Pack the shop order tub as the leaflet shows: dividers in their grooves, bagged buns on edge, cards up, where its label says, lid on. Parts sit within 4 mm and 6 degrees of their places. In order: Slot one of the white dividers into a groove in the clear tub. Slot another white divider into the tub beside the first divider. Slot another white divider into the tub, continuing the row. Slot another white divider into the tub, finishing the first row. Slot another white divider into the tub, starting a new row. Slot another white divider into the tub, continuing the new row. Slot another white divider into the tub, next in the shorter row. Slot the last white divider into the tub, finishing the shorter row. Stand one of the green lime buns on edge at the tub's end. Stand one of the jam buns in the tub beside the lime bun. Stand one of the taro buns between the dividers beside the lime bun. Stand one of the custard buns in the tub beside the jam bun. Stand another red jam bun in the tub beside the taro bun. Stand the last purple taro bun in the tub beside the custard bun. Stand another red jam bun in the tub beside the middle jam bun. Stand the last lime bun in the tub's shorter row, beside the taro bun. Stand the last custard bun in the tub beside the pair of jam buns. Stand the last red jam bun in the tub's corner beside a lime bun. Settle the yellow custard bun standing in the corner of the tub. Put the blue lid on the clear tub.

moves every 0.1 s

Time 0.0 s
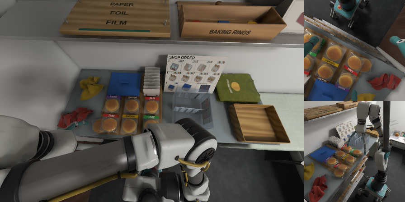C566 R438610251500600500400500508175t500404700i583548700m417548700e523571251 E504566

R499499499
R499498499t500506500i495497500m505497500
R499496499t500512500i490494500m510494500
Rt500512500i490494500m510494500
Rt500511500i491495500m509495500
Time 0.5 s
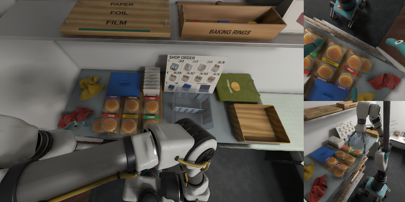C566 R438610251500600500400500508160t500413700i575543700m425543700e523571251 E504566

Rt500511500i490495500m510495500
Rt500511500i491495500m509495500
Rt500511500i491495500m509495500
Rt500511500i491494500m509494500
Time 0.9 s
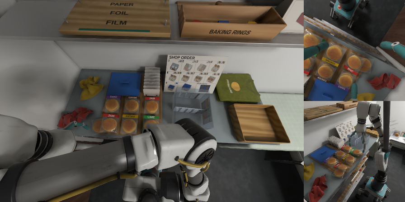C566 R438609251500600500400500508130t500430700i562536700m438536700e523571251 E504566

Rt500511500i491494500m509494500
Rt500511500i490494500m510494500
R499498498t500511500i490495500m510495500
Rt500511500i490495500m510495500
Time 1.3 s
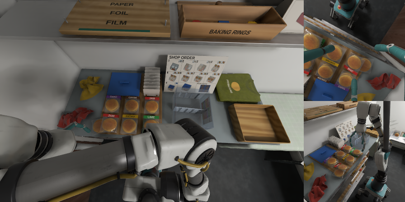C566 R438609251500600500400500508101t500444700i550529700m450529700e523571251 E504566

Rt500512500i490494500m510494500
R499499498t500512500i490494500m510494500
Rt500512500i490494500m510494500
Rt500512500i489494500m511494500
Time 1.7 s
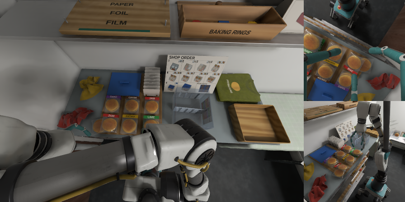C566 R438609251500600500400500508071t500460700i537521700m463521700e522571251 E504566

Rt500512500i489494500m511494500
Rt500513500i489494500m511494500
Rt500513500i489494500m511494500
R499497498t500506500i489493500m511493500e499502504
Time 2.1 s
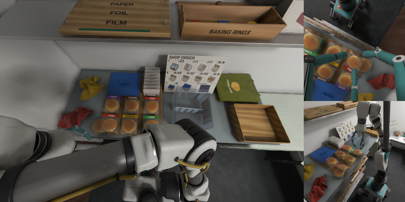C566 R438609251500600500400500508043t500475700i525515700m475515700e522571251 E504566

R499493497t500506500i495497500m505497500e496502508
R499487496501500500500i495497500m505497500e495500510
R499482496t500509497i491495496m509495496e494496509
R499477496t500501500i498499500m502499500e494491506
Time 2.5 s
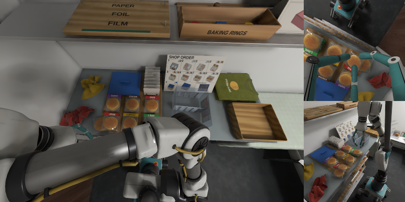C566 R438609254500600500400500508020t500484699i514508699m486508699e521574258 E504566

R499472497e493488503
R499468498i503502502m497502502e492485500
R499469498t500499500e493483498
R499471499e496480496
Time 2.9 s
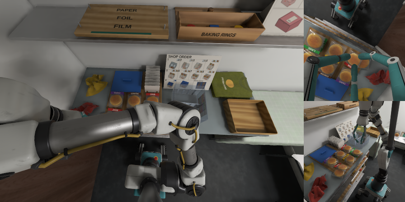C566 R439609266500600501400500508021t500483700i515509700m485509700e520579270 E504566

R499472499e498477493
R500474499e500476493
R500474499e500476492
R500477500e501477494
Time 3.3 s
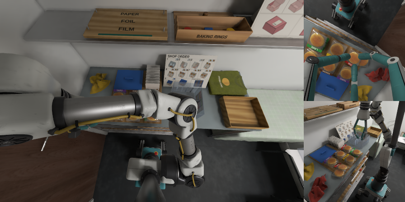C566 R440610278500600501400500508021t500483699i515509700m485509700e521581279 E504566

R499475500e500477493
R499475499e500476493
R499474499e500476493
R500475499e500476494
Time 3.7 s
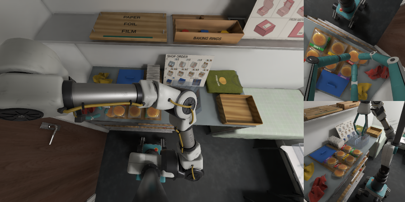C566 R441610287500600500400500508021t500483699i515509700m485509700e521581285 E504566

R500476500e500477495
R500476500e500477495
R499476500e499477495
R499475500e499477495
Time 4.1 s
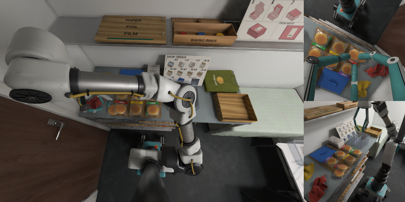C566 R442611294500600500400500508021t500483699i515509700m485509700e522581290 E504566

R499476499e499477496
R499476499e500477497
R499475500e500476497
R499474500e500475496
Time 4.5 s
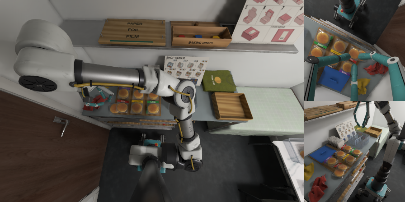C566 R442611302500600501400500508021t500483699i515509700m485509700e522582296 E504566

R500476500e500475497
R500476499e500476498
R500475500e500476498
R499474500e499475497
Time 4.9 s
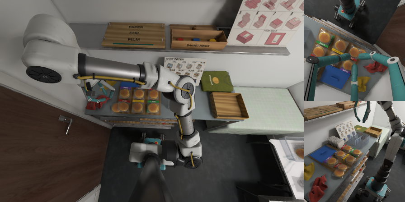C566 R443611307500600500400500508021t500483699i515509700m485509700e523582299 E504566

R499475499e499475498
R499475499e499475498
R499475499e500476499
R499476500499500500500e500476500
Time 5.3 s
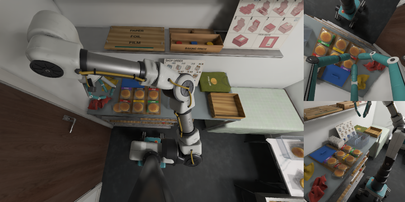C566 R443611310500600501400500508021t500483699i515509700m485509700e523582301 E504566

R499479499e502476502
R499484499e503480503
R500490499
R500495499
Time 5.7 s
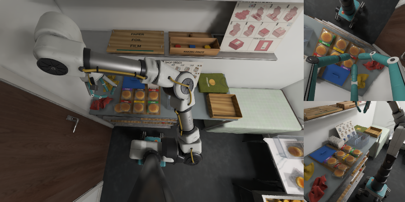C566 R443614312500600500400500508021t500483699i515509700m485509700e524583304 E504566

hold
hold
hold
hold
hold
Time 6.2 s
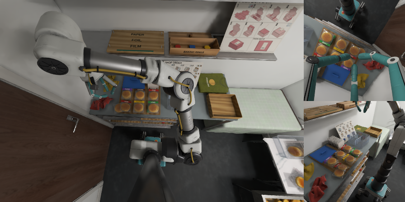C566 R443613312500600500400500508021t500483699i515509700m485509700e524583304 E504566

R500498500
R503497502499501502500
R506496505498502503500
R510496508497502504500
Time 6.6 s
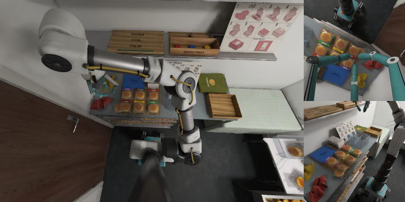C566 R445613314498600498400498510021t500483699i515509700m485509700e526583305 E504566

R513495511497503505500
R516495513496504507500
R519494515495505508500
R523495518494505509500
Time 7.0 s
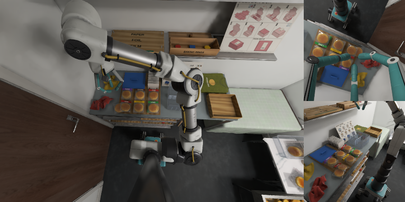C566 R450611318489599494402490515021t500483699i515509700m485509700e534585309 E504566

R527495521493506510500
R530496523493507511500
R533498525492508512500
R537500527491509512500
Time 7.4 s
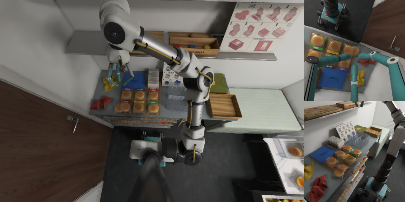C566 R459610326475596487405479524021t500483699i515509700m485509700e548590315 E504566

R540503528490511512500
R544506529490512513500e557535518
R547509530490513513500
R550513530489514513500
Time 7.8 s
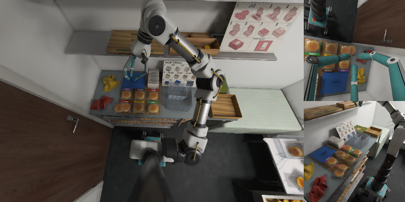C566 R473612336458589480414469540021t500483699i515509700m485509700e567601321 E504566

R553517529488515513500
R555521527488516513500
R558525525488516512500
R559529522487517511500
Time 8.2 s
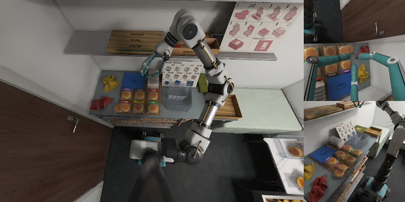C566 R492619345441578478429463560021t500483699i515509700m485509700e590617321 E504566

R560534519487518511500
R560537515487519510500e564554471
R561540511487520509500e562553463
R561544507486521506500e558549456
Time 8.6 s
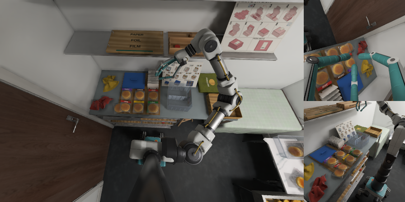C566 R512631351427566482450467580021t500483699i515509700m485509700e611635312 E504566

R561548504486523504500e554543451
R561552502487524501500
R562557500488525498500
R564561498488526494500
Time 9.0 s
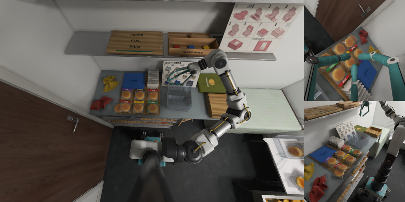C566 R533651353423563494476480595021t500483699i515509700m485509700e628649293 E504566

R567564496488528491500
R569565492488528488500
R570565487489528486500
R570564481489527485500
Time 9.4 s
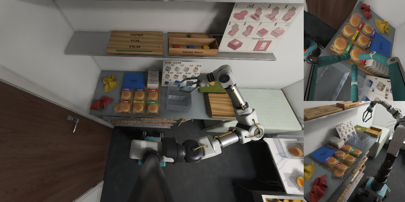C566 R557674352432573509507495600021t500483699i515509700m485509700e639653270 E504566

R568561475489527485500
R566556469490526485500
R563551465490524485500
R559546461490522485500
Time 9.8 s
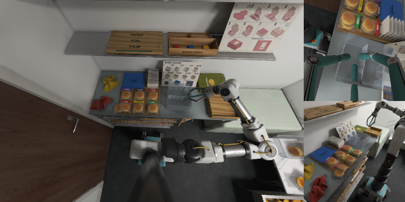C566 R581694342449584517536503593021t500483699i515509700m485509700e643651246 E504566

R555540458491521485500
R550535456491520486500
R545530455492518486500
R540525455492517488500
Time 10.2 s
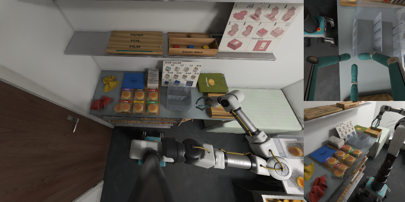C566 R600708328467593518557505582021t500483699i515509700m485509700e641646227 E504566

R536521457493515488500
R532517458494514489500
R527514460494512490500
R523511463495511491500
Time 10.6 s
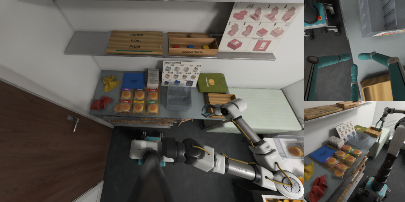C566 R612714314482597515570503571021t500483699i515509700m485509700e637639213 E504566

R520508467495509492500
R516506471496508493500
R513504475497507494500
R510503479497506496500
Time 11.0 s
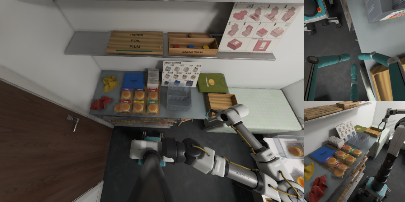C566 R618717304491599512577500564021t500483699i515509700m485509700e633634205 E504566

R507502484498504497500
R504501489498503498500
R502500494
hold
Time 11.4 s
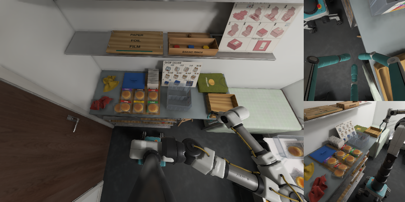C566 R621717300493599510579499561021t500483699i515509700m485509700e631632202 E504566

R499499499500500499500
hold
hold
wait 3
R499498501
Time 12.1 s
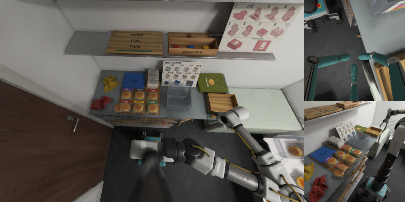C566 R621717300494599510579499561021t500483699i515509700m485509700e631631202 E504566

hold
hold
hold
R498499500
B500501504
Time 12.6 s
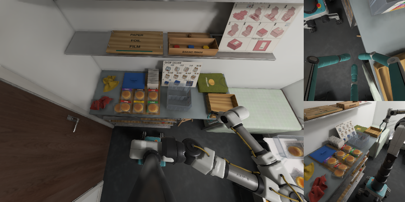C566 R621717300494599510579499561021t500483699i515509700m485509700e631632202 E504566

B500504512
B500507522
B500511533
B499514543
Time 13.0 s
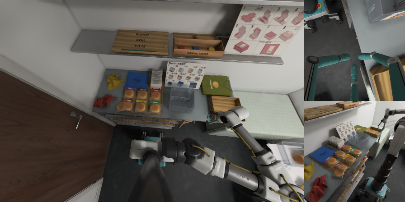C566 R619717301494599510579499561021t500483699i515509700m485509700e630631203 E504566

B499517552
B499520561
B499522568
B498523573
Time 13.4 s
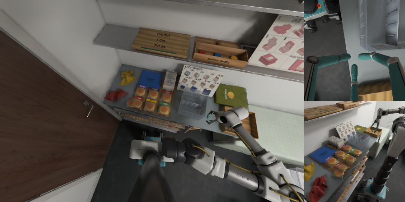C566 R619717300494599510579499561021t500483699i515509700m485509700e630632202 E504566

B498524576
B498525579
B498526580
B498526579
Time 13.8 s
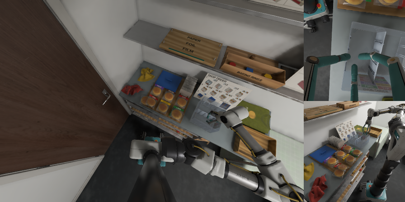C566 R620717300494599510579499561021t500483699i515509700m485509700e630632206 E504566

B499525577
B499523573
B499522568
B499520562
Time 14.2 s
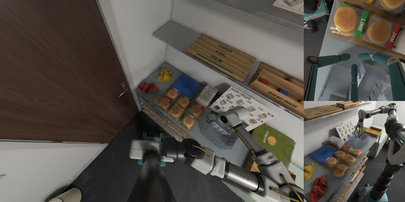C566 R620717300494599510579499561021t500483699i515509700m485509700e631632202 E504566

B499517554
B499514545
B499511535
B500508524
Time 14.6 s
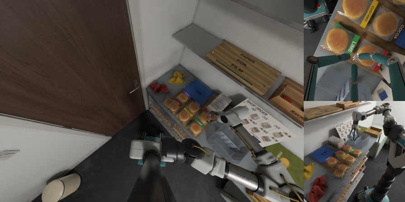C566 R621717300494599510579499561021t500483699i515509700m485509700e632632203 E504566

B500505513
hold
hold
hold
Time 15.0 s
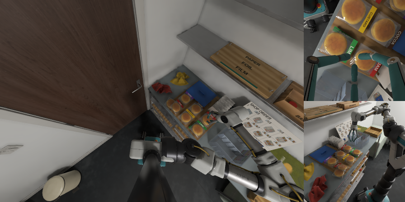C566 R621717300494599510579499561021t500483699i515509700m485509700e632632202 E504566

hold
hold
E499500
E487498
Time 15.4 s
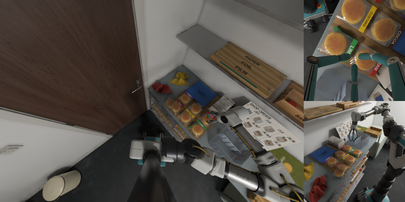C566 R621717300494599510579499561021t500483699i515509700m485509700e631632202 E504566

E463495
E430490
E398486
E372483
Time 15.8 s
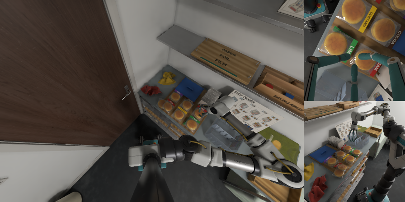C564 R602718327491599508562499578021t500483699i515509700m485509700e635632234 E491564

E355480
E349479
E354480
E369482
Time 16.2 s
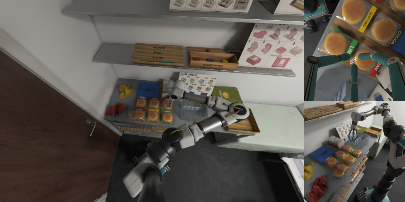C559 R528719369488599502504499600021t500483699i515509700m485509700e610633314 E454559

E395486
E428490
R500499499
hold
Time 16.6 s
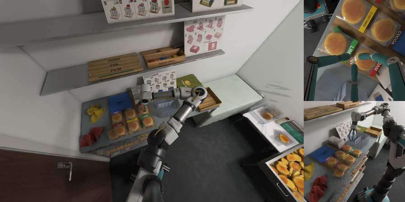C556 R478720370488599497469499595021t500483699i515509700m485509700e574634347 E434557

hold
hold
hold
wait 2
R497503508499500502500
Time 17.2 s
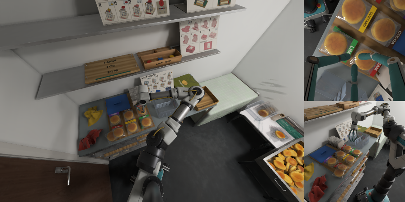C556 R473720369488599497465499594021t500483699i515509700m485509700e570634350 E432556

R494509519499499504500
R490515533498499506500
R488520543497499507500
R486522551497499508500
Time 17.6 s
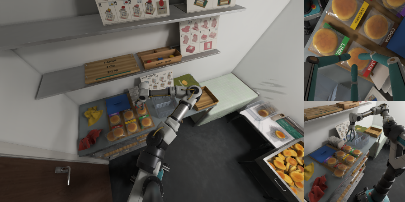C556 R470725381482598494464499593021t500483699i515509700m485509700e568636352 E432556

R484523554497499508500
R483523556497500507500
R482521557498500506500
R482519555499500505500
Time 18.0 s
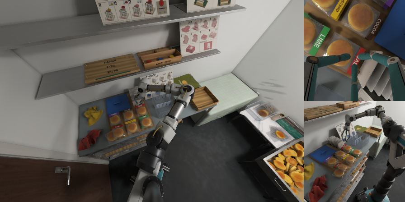C556 R464733400474596489464501593021t500483699i515509700m485509700e561641359 E432556

R482517552500501504500
R485513543500501502500
R488509532
R493504518
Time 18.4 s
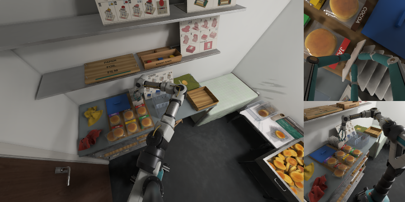C556 R459738414471595488464501593021t500483699i515509700m485509700e551647365 E432556

hold
hold
hold
hold
hold
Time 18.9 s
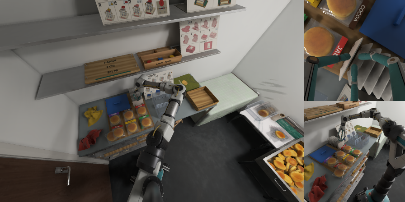C556 R458738415471595489464500593021t500483699i515509700m485509700e549648366 E432556

R501506498500501500500
R502514497
R502518497500501500500
R501516498
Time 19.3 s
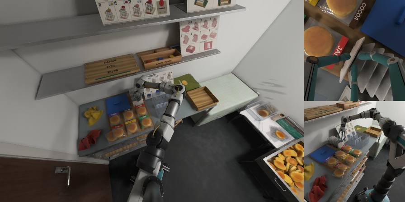C556 R458742415471595489465500594021t500483699i515509700m485509700e549649366 E432556

hold
hold
R501500499
hold
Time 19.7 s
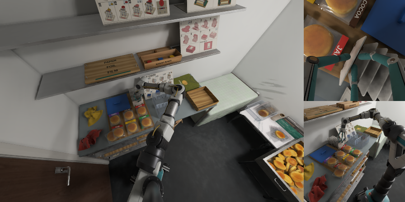C556 R458745415471595489465500594021t500483699i515509700m485509700e549649367 E432556

hold
hold
R501499497t500505500i495497500m505497500
R501500497
Rt500505500i495497500m505497500
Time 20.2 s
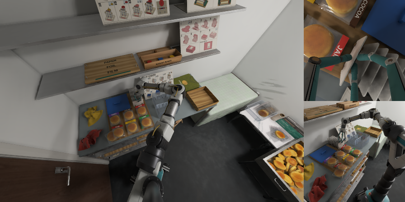C556 R459745415471595489465500594011t500488699i510506700m490506700e549649367 E432556

Rt500505500i495497500m505497500
Rt500505500i495497500m505497500
R500499498t500505500i495497500m505497500
Rt500500499i499499500m505497500
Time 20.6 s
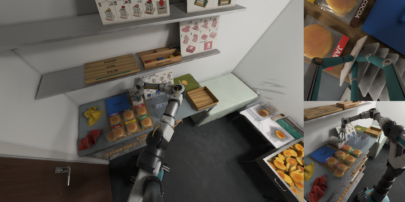C556 R459746415471595489465500594003t500491700i506504700m494504700e549649367 E432556

R500498498t500505498i495496497m505496497
R500490498t500509497i490493495m509493495
R501480498t500513495i486491493m512492493
R501473497501500501500
